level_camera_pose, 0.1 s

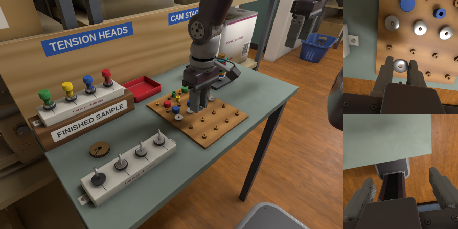R 423 243 718, 0 100 0, 74 0 67, 94. L 82 368 512, 1 100 0, 75 -1 66, 27. Base. Camera 454, 0 62 78, 100 -1 0
R606561429500600500574500567094 L521592378501600500575499566027 B500500500

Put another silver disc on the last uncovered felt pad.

L510590369501600499575500566020
